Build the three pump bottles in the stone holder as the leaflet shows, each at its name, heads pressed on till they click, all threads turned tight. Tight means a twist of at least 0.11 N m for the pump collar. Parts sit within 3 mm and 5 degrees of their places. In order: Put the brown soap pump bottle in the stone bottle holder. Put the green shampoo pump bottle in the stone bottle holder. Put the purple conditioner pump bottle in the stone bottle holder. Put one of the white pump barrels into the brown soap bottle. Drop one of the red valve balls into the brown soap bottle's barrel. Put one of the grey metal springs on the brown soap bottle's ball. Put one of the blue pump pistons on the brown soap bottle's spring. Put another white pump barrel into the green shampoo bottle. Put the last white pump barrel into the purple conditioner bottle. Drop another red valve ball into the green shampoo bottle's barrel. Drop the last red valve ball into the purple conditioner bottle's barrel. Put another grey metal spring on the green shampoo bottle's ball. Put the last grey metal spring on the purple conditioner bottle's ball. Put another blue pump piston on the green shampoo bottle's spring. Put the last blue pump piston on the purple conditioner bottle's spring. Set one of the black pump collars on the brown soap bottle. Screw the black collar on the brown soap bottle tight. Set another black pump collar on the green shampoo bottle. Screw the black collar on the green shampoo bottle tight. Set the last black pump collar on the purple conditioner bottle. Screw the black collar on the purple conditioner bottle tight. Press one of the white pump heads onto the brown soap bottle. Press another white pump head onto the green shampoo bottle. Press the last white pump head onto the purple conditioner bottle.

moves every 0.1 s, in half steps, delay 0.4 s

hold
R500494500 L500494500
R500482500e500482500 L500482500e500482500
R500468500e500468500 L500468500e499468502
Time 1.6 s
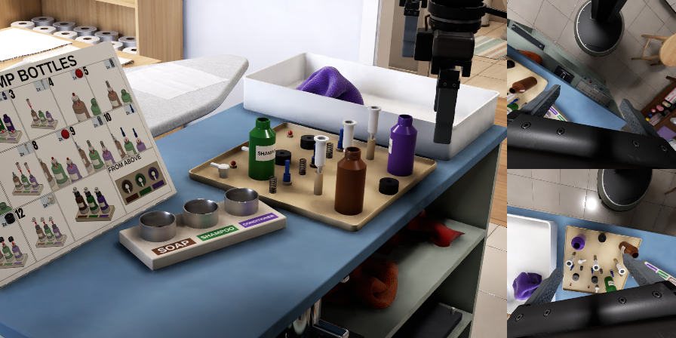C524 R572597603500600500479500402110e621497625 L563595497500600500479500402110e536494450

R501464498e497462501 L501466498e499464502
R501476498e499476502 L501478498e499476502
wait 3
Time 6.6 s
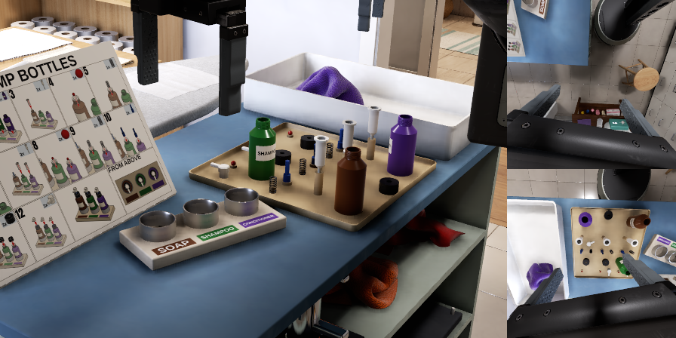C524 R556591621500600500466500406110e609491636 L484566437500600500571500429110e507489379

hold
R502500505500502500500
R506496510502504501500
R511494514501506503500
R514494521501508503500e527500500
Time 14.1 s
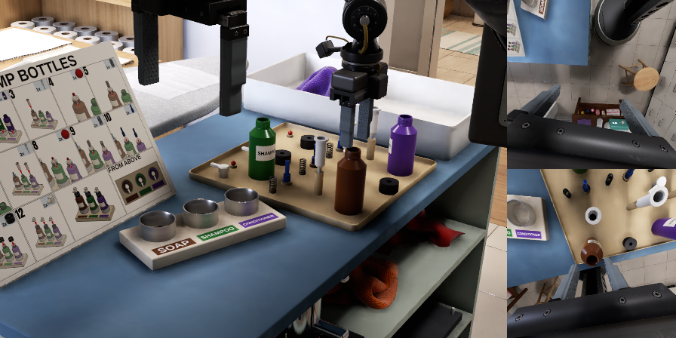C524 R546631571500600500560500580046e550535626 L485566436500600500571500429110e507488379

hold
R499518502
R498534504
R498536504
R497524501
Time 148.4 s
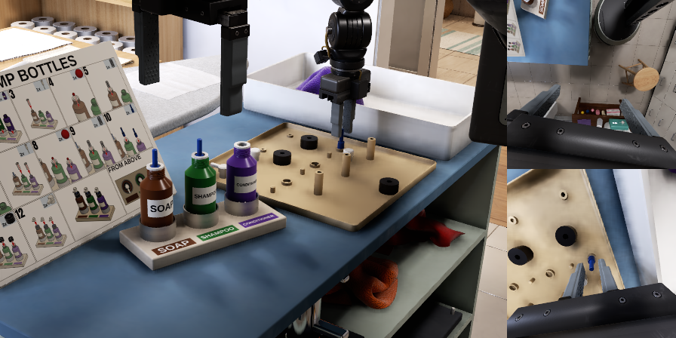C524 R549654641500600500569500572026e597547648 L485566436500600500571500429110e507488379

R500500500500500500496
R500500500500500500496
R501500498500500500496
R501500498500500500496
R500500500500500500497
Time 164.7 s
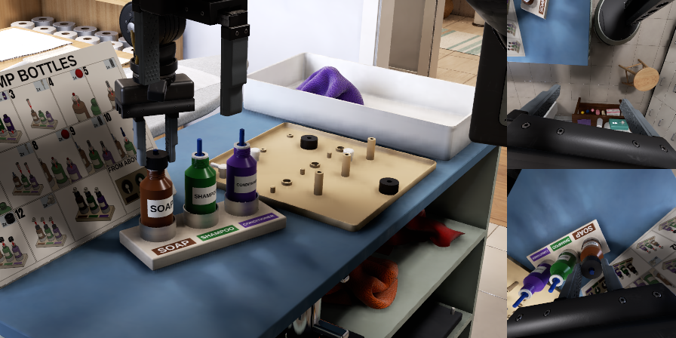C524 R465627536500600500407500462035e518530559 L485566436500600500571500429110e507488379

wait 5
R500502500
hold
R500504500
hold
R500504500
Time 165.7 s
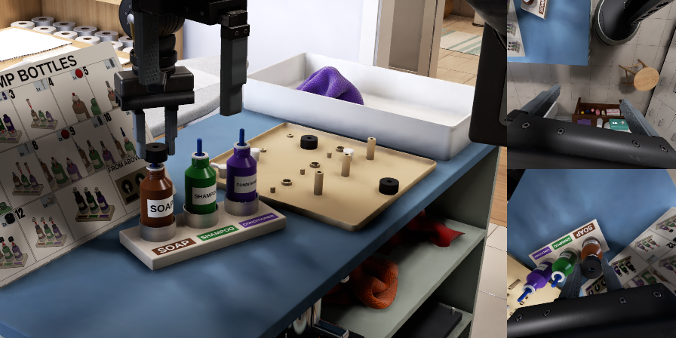C524 R465624537500600500407500462035e519528559 L485566436500600500571500429110e507488379

R500504500
R502504501
R502504501
R502506501
R500510500
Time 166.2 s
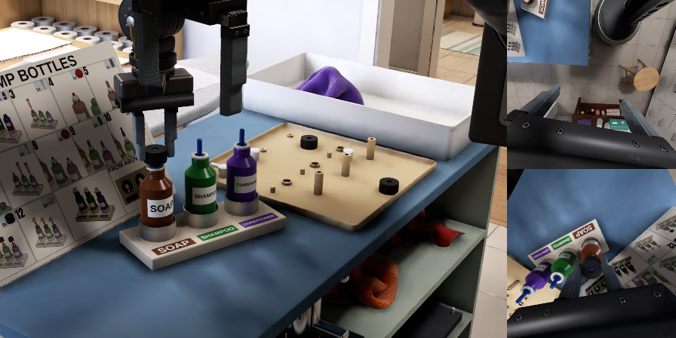C524 R465625537500600500407500462035e518529559 L485566436500600500571500429110e507488379

R500512500
R500512500
R500510500
R500510500
R500510500
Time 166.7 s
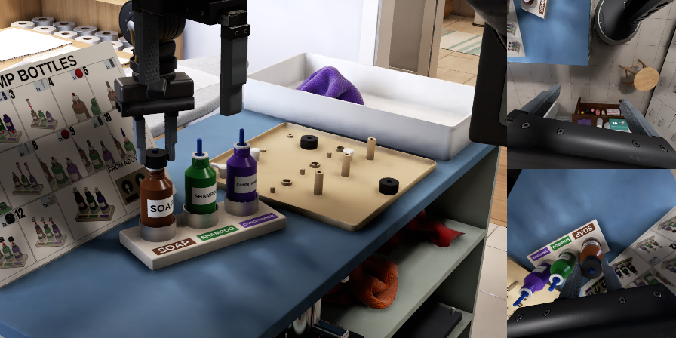C524 R465627537500600500407500462035e518530559 L485566436500600500571500429110e507488379

R502510501
hold
R500500500
hold
hold
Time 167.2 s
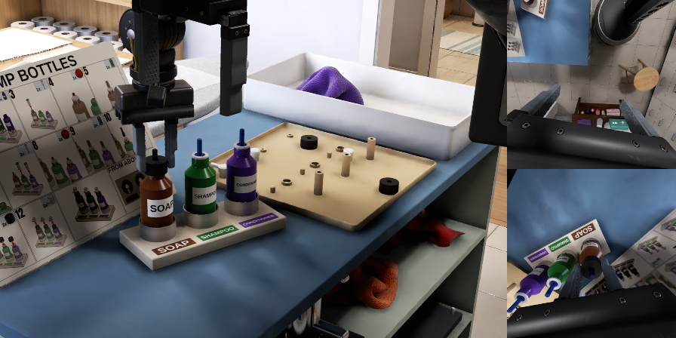C524 R465629537500600500407500463035e518532559 L485566436500600500571500429110e507488379

hold
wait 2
R502500501500518500500
R500502500500556500500
R500504500500590500500
R500506500500604500500
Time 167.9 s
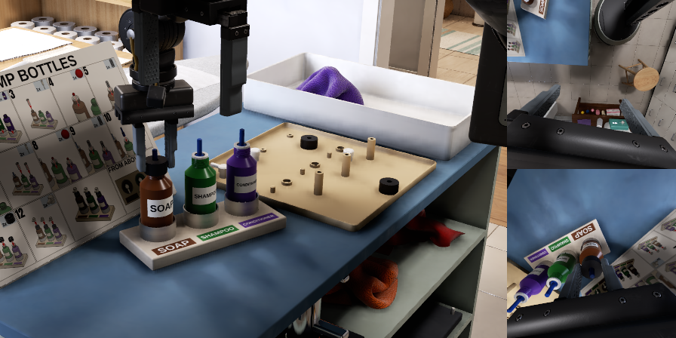C524 R465629537500600500407500462035e518532559 L485566436500600500571500429110e507488379

R500506500500604500500
R499506502500604500500
R500506500500606500500
R500506500500604500500
R500506500500604500500
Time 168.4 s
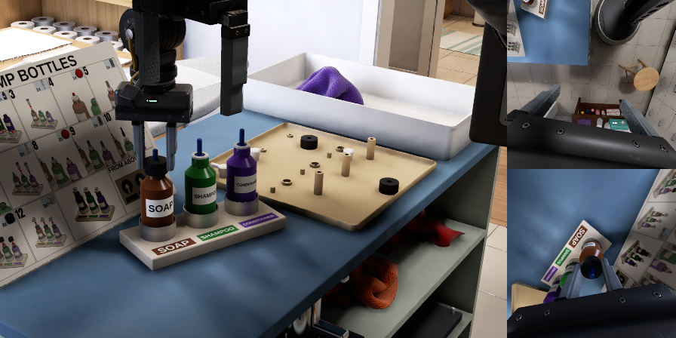C524 R465630536500600500401500514035e518536559 L485566436500600500571500429110e507488379

R502506501498604499500
R502504501498604499500
R500504500498604499500
R500506500500606500500
R500506500500606500500
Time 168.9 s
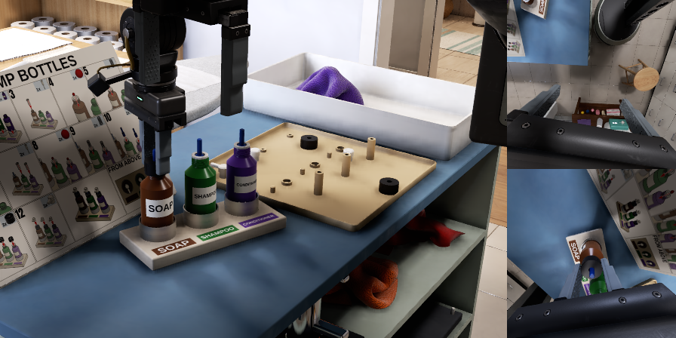C524 R465630537500600500451500587035e518542560 L485566436500600500571500429110e507488379

R500504500500606500500
R500504500498604499500
R500506500498604499500
R500506500500604500500
R500506500500606500500
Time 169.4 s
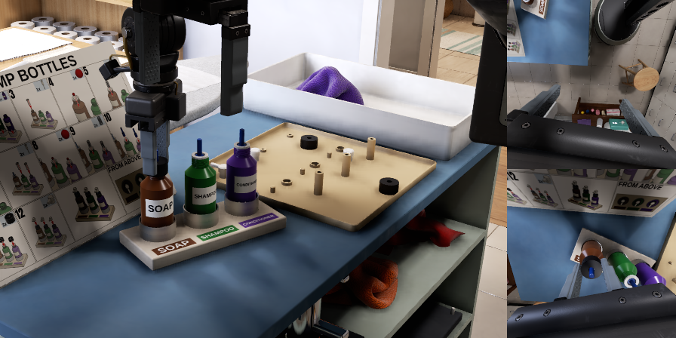C524 R465630537499600500539500592035e518546560 L485566436500600500571500429110e507488379

R500506500500608500500
R500504500500604500500
R500504500500604500500
R500506500499604502500
R500506500499606502500
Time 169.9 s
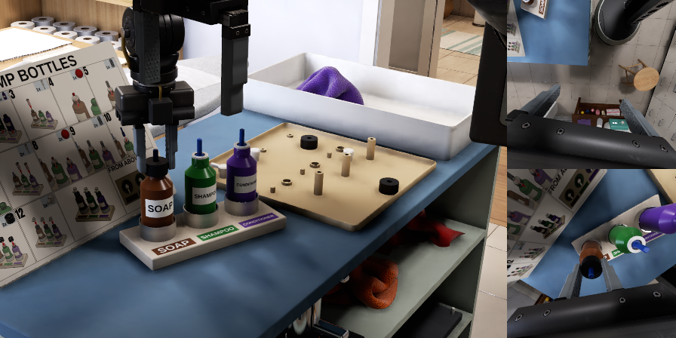C524 R465630537500600500597500526035e518550559 L485566436500600500571500429110e507488379

R499504502499606502500
R499506502500606500500
R497506501500604500500
R498506499500604500500
R500506500500606500500
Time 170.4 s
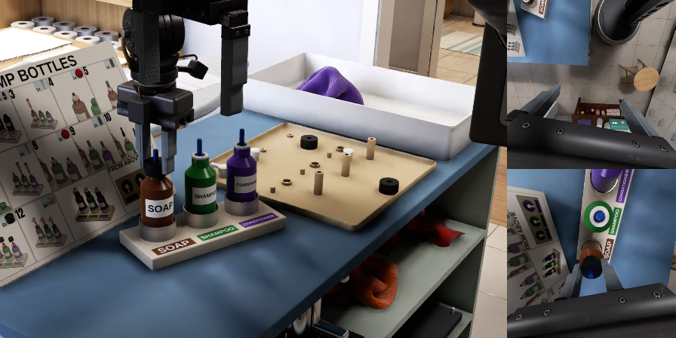C524 R465630537500600500580501439035e519550559 L485566436500600500571500429110e507488379

R499506502500598500500
R499506502500564500500
R499506502502526501500
R500504500502506501500
hold
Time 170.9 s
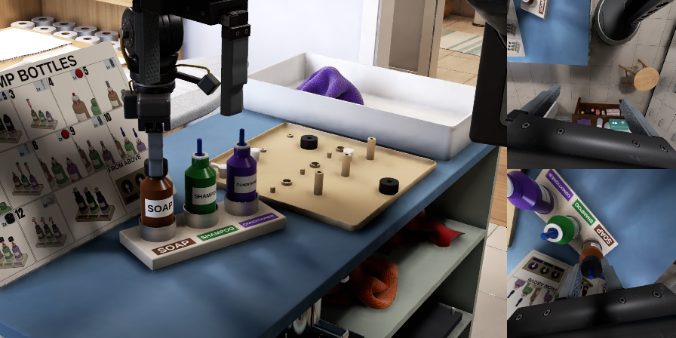C524 R465630537500600500491500400035e518550558 L485566436500600500571500429110e507488379

hold
R499500502
hold
hold
hold
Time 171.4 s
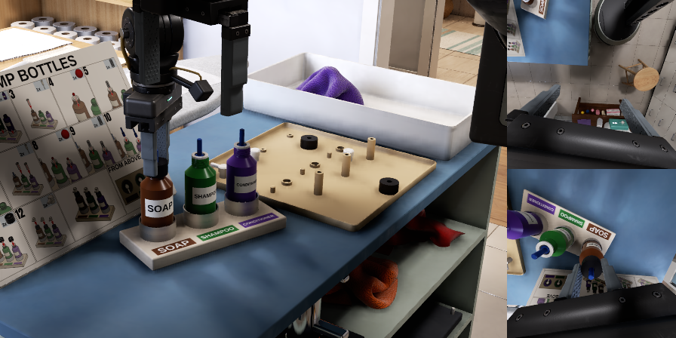C524 R465630536500600500471500404035e518550558 L485566436500600500571500429110e507488379

R500500500500500500511
hold
hold
hold
R500500500500484500500
R498502499499444502500e497478510
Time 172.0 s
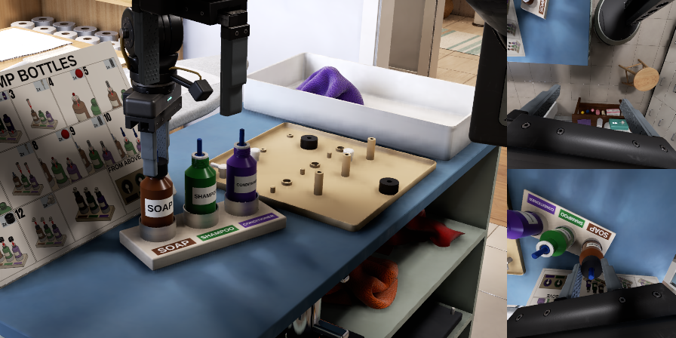C524 R465630537500600500471500404035e518550558 L485566436500600500571500429110e507488379

R498502499501410503500e495458513
R503500504502388501500e498446512
R504498502501380498500
R501498503501378498500
R500500500498376499500
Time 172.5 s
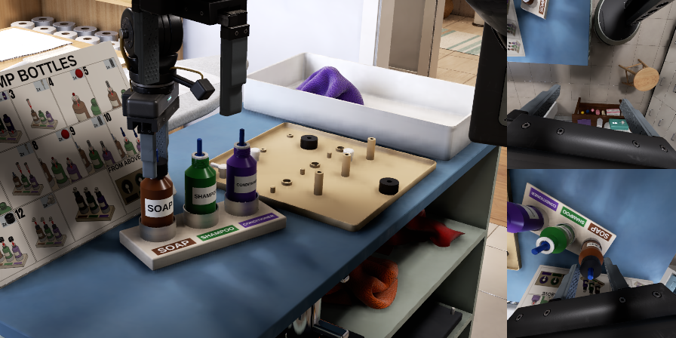C524 R464630536500600500487500401046e518548559 L485566436500600500571500429110e507488379

R499498502500374500500
R501498503500374500500
R500498500500374500500e498488499
R500500500500376500500e499502502
R500500500500376500500
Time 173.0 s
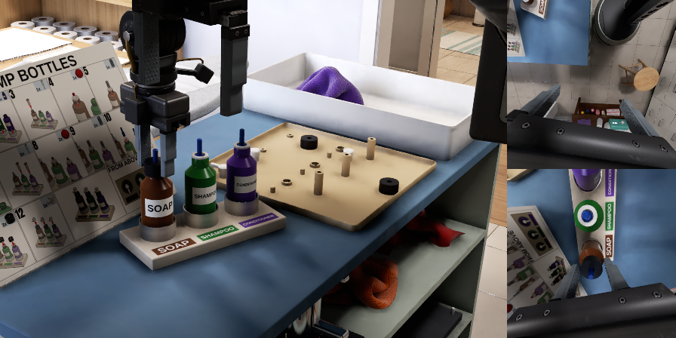C524 R465630537500600500579500438046e518539559 L485566436500600500571500429110e507488379

R500500500500374500500e500498500
R500500500500374500500e500502500
R500500500500376500500e499506502
R499498502500376500500e500500500
R500500500500376500500e497502501
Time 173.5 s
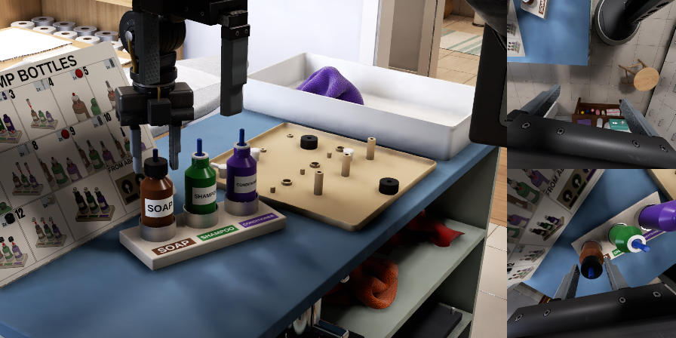C524 R465630537500600500586500551046e518535559 L485566436500600500571500429110e507488379

R500500500500374500500e501500498
R500500500500376500500e498496499
R502502501500376500500e502502501
R500500500500374500500e496502503
R500498500498376499500e500504500
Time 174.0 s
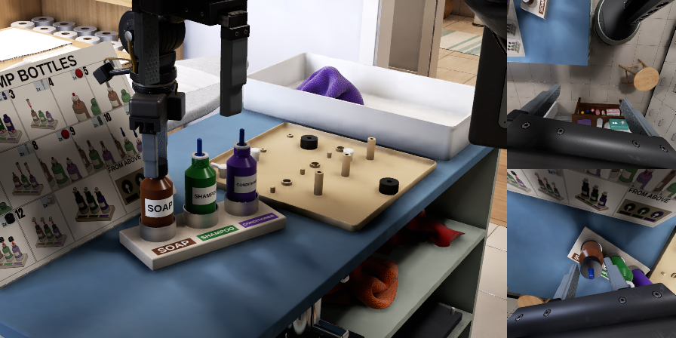C524 R465630537500600500504500600046e518536559 L485566436500600500571500429110e508489379

R500498500500376500500e500500500
R502500501500376500500e500496500
R502500501500376500500
R500500500500374500500
R500500500500384500500
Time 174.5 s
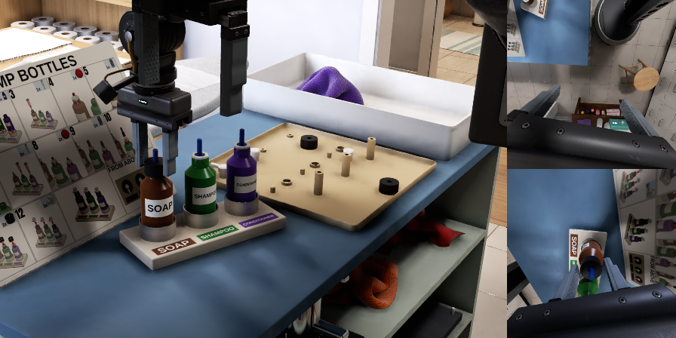C524 R465630537500600500413500549046e518536559 L485566436500600500571500429110e507489379

R502500501500424500500
R503500499500468500500
R500498500
hold
hold
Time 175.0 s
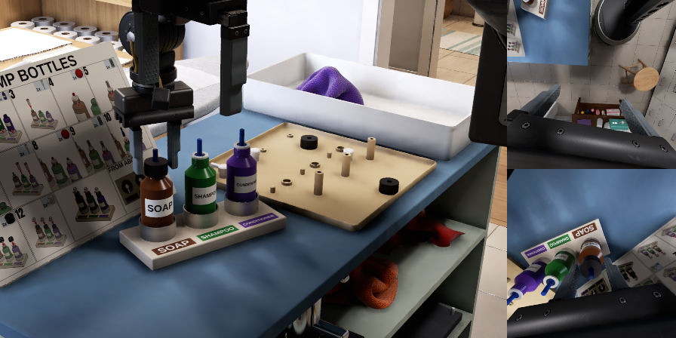C524 R465630537500600500415500447046e518532558 L485566436500600500571500429110e507488379

R500500500500500500460
R500500500500500500460
R500500500500500500460
R500500500500500500464
hold
R500504500
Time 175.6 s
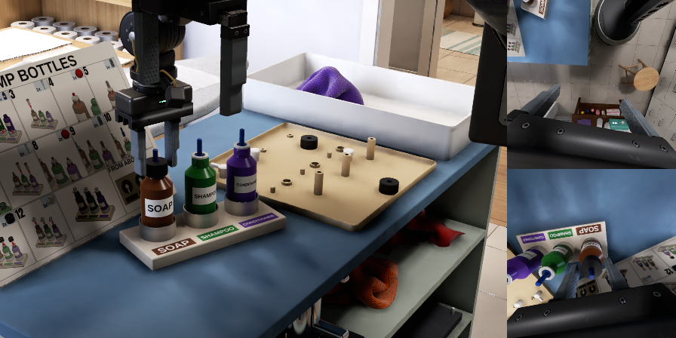C524 R465630537500600500424500436046e518531558 L485566436500600500571500429110e507488379

R500506500
R500508500
hold
hold
R500506500500522500500
R500506500500562500500
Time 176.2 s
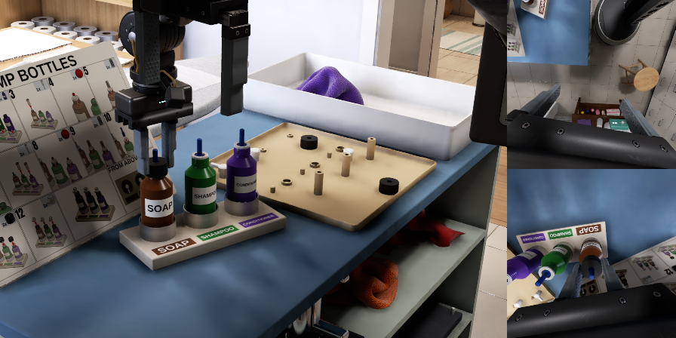C524 R465630537500600500424500435035e518531557 L485566436500600500571500429110e507488379

R500506500498594499500
R500506500498606499500
R500506500500608500500
R500506500500606500500
R500506500500606500500
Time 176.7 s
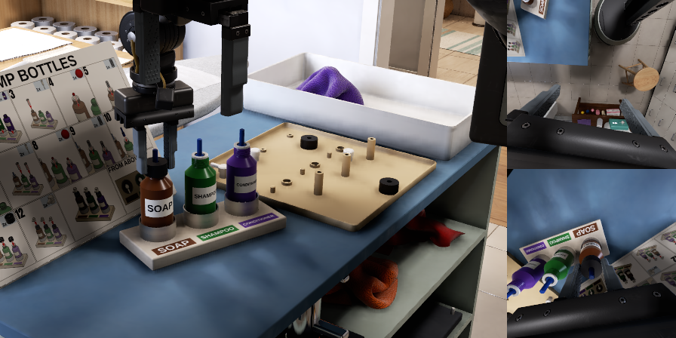C524 R465630537500600500409500458035e518532558 L485566436500600500571500429110e507488379

R499506502500608500500
R499506502500608500500
R499506502499608502500
R499506502499606502500
R499506502500606500500
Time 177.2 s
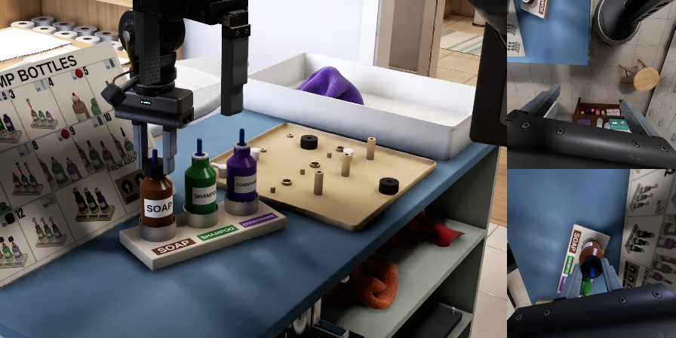C524 R465630537500600500412500547035e518538559 L485566436500600500571500429110e507488379

R499506502500608500500
R499506502500606500500
R499506502500608500500
R499506502500606500500
R499506502500608500500
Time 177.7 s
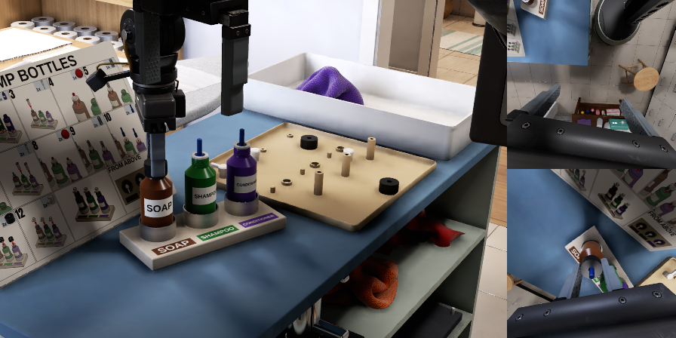C524 R465630537500600500484500599035e518544560 L485566436500600500571500429110e507488379

R499506502500606500500
R499506502500608500500
R499506502502608501500
R499504502500606500500
R499506502500606500500
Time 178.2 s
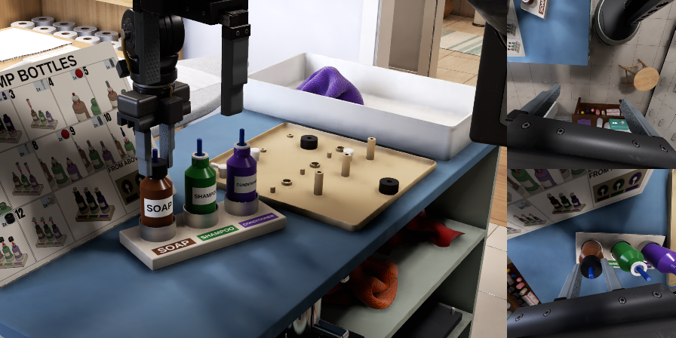C524 R465631537500600499569500572035e518548559 L485566436500600500571500429110e507488379

R501506503500608500500
R501506503502606501500
R501506503500606500500
R499506502500606500500
R499506502500608500500
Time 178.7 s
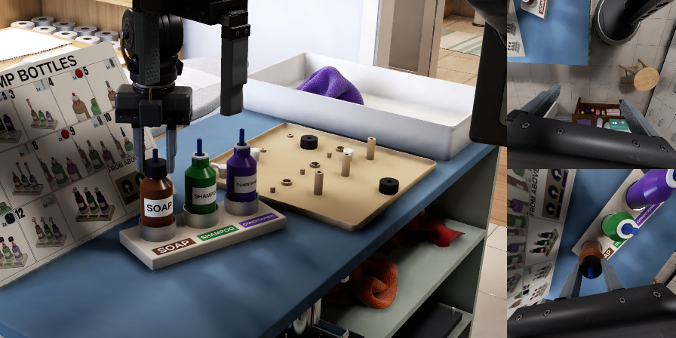C524 R465631537500600500598500478035e519551558 L485566436500600500571500429110e507488379

R499504502500608500500
R501504503500606500500
R501504503500608500500
R501506503500606500500
R501506503500578500500
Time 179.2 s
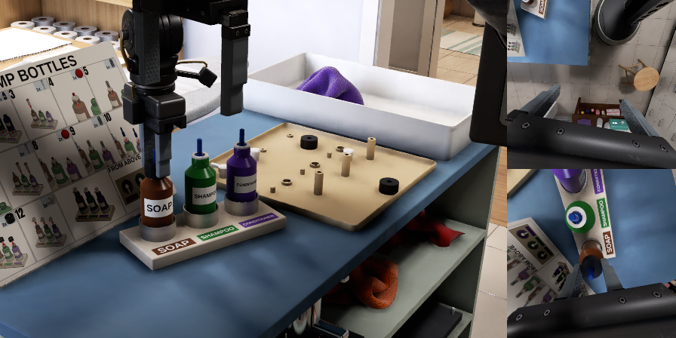C524 R465631537500600500550500413035e519551558 L485566436500600500571500429110e507488379

R502506501502538501500
hold
hold
R499506502
hold
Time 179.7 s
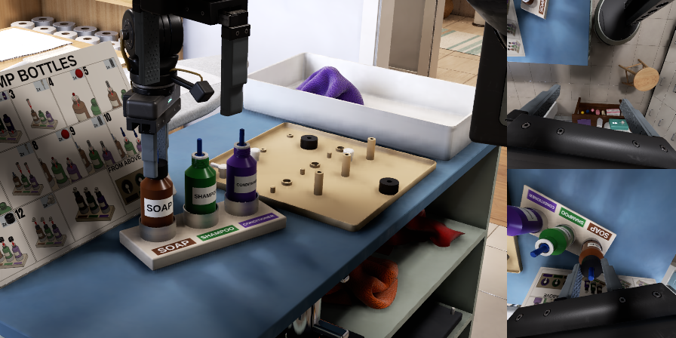C524 R465631537500600500472500404035e519551559 L485566436500600500571500429110e507488379

hold
R500500500500500500500
hold
hold
hold
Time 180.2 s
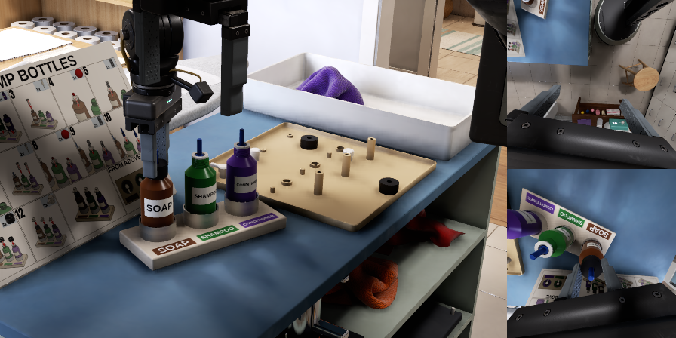C524 R465631537500600500471500404035e519551558 L485566436500600500571500429110e507488379

hold
R500500500500500500511
hold
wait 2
R500500500500480500500
R500500500502444501500e497476505
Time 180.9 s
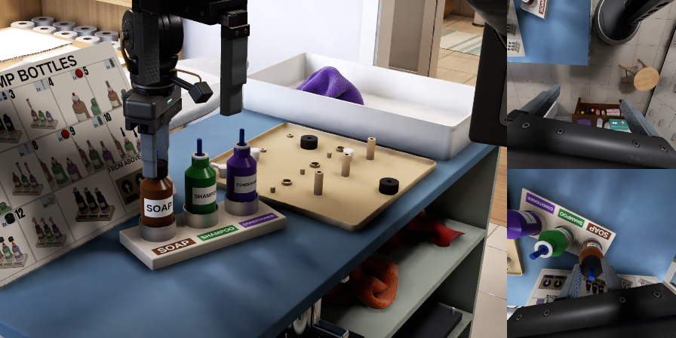C524 R465631537500600500471500404035e519551558 L485566436500600500571500429110e507488379

R500500500502412501500e497458510
R503500504500396500500e496450512
R504498502498392499500
R501498503500388500500
R502500501500388500500
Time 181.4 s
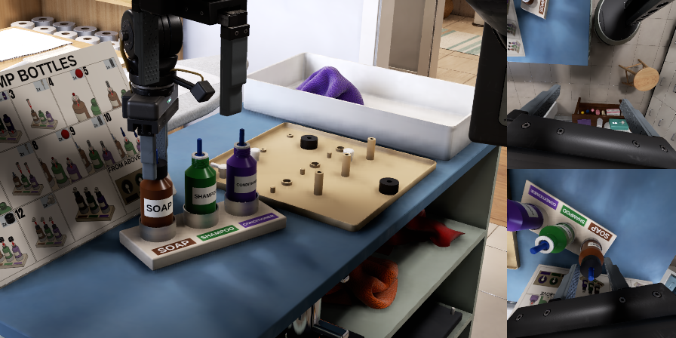C524 R464631536500600500488500401046e518549558 L485566436500600500571500429110e507488379

R498496499500388500500
R500498500500386500500
R500500500500386500500
R500500500500390500500e498488499
R500498500500386500500e500498500
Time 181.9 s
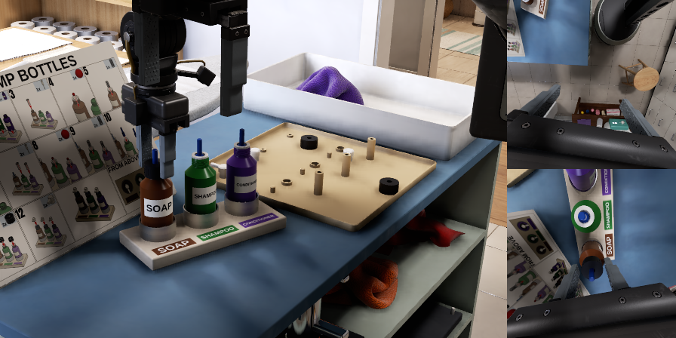C524 R465631537500600500580500440046e518539560 L485566436500600500571500429110e507488379

R502500501500400500500
R499498502500440500500
R500500500500478500500
hold
hold
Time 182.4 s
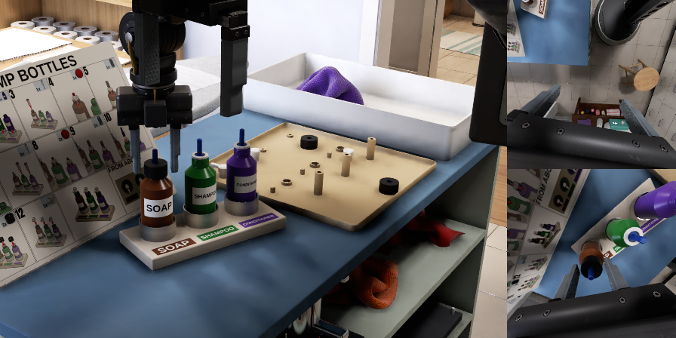C524 R465631537500600500594500534046e518536559 L485566436500600500571500429110e507488379

R500500500500502500460
R500500500500500500460
R502500501500500500460
R502500501499500502490
R500504500500500500490
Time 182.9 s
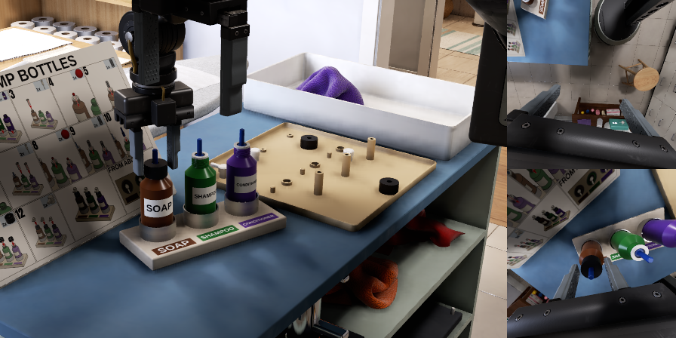C524 R465631537500600500587500550046e518536559 L485566436500600500571500429110e507488379

R500510500500500500490
R500516500
hold
R500518500
hold
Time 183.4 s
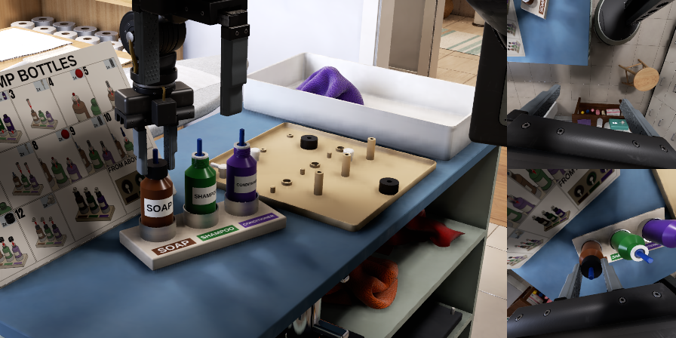C524 R465631537500600500587500550035e518535560 L485566436500600500571500429110e507488379

R500516500500502500500
R500516500500524500500
R500518500500558500500
R500516500500580500500
R500516500500588500500
R499518502500588500500
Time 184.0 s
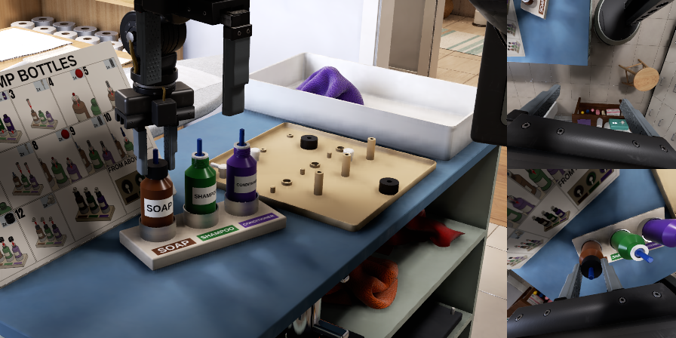C524 R465631537499600500588500548035e518536559 L485566436500600500571500429110e507488379

R499518502498588499500
R500516500500588500500
R500516500500588500500
R500516500500572500500
R499516502498546499500
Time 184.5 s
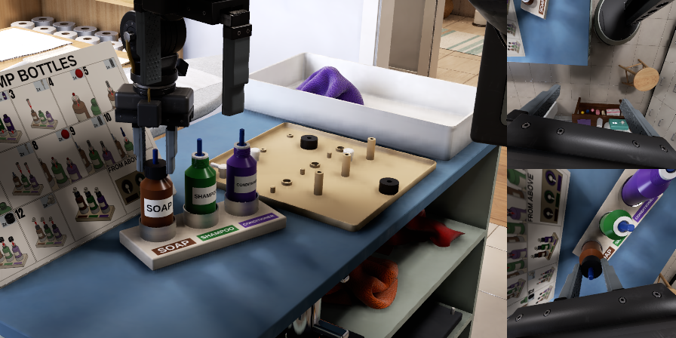C524 R465631537500600501598500481035e518541559 L485566436500600500571500429110e507488379

R499516502500532500500
R500516500500528500500
R500516500500526500500
R499516502500526500500
R499518502500526500500
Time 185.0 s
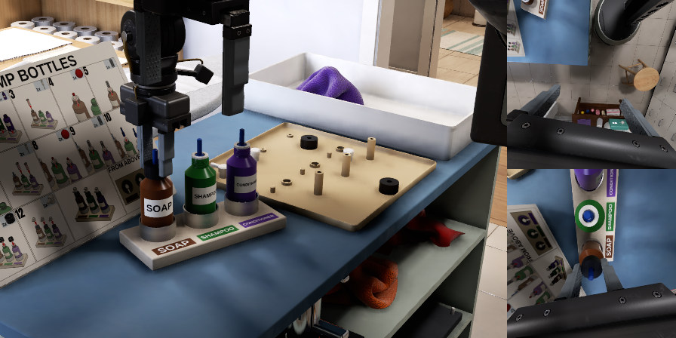C524 R465631537500600500569500428035e518545559 L485566436500600500571500429110e507488379

R499518502500526500500
R500516500500526500500
R500516500500526500500
R499518502500526500500
R499518502501526498500
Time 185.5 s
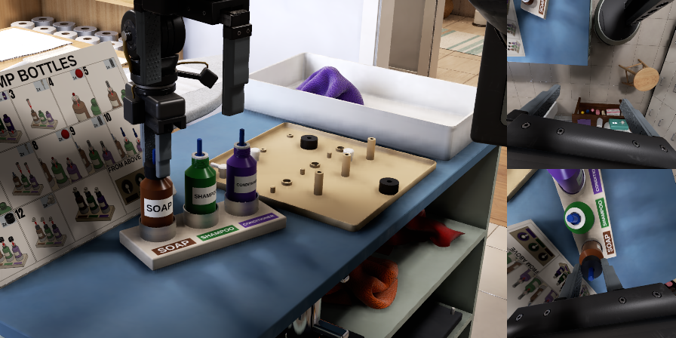C524 R465631537500600500553500415035e518546559 L485566436500600500571500429110e507488379

R499516502501526498500
R500516500500526500500
R499518502500526500500
R499518502500526500500
R497502501500500500500
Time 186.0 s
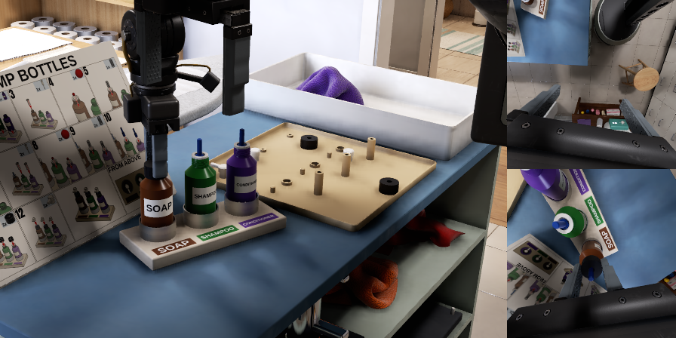C524 R465631537500600501533501406035e518547559 L485566436500600500571500429110e507488379

hold
hold
hold
hold
hold
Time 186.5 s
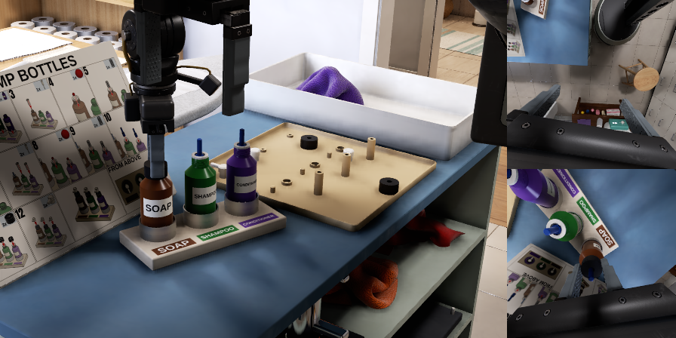C524 R465631537500600500522500403035e518548559 L485566436500600500571500429110e507488379

R499500502
R497498501500498500500
R497498501500490500500e499484502
R500498500500480500500e500478504
R502498501500472500500
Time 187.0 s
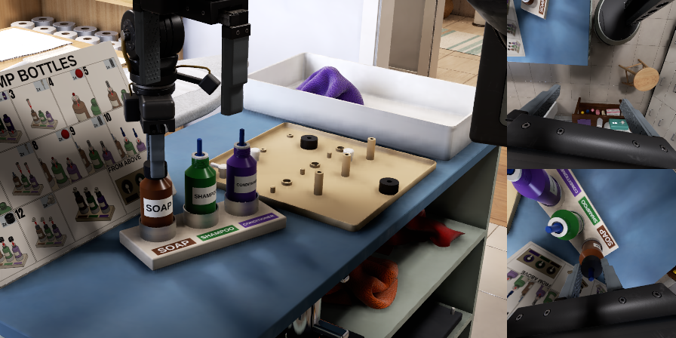C524 R465631537500600500523500403035e518548559 L485566436500600500571500429110e507488379

R500498500499470502500e496484507
R500500500500472500500
R501500498500474500500
R501500498500484500500
hold
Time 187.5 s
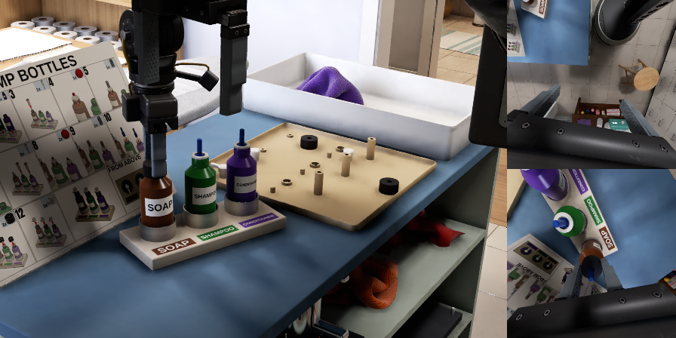C524 R464630537500600500537500407035e518545559 L485566436500600500571500429110e508489379

hold
R502500501500500500518
hold
hold
hold
